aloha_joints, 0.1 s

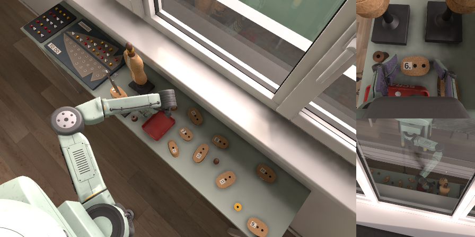R joints -78 104 103 107 -75 -94 -126, 636 340 24, -10 52 -85, 99 13 -3, 85. Torso joints 612. Base. Camera 410 -127 1006, 27 30 -92, 71 -70 -2
[-1.358, 1.814, 1.802, 1.872, -1.306, -1.633, -2.206, 0.71, 0.612, 0.000, 0.000, 0.000]

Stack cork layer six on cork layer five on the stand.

[-1.355, 1.813, 1.802, 1.868, -1.308, -1.637, -2.212, 0.56, 0.612, 0.000, 0.000, 0.000]
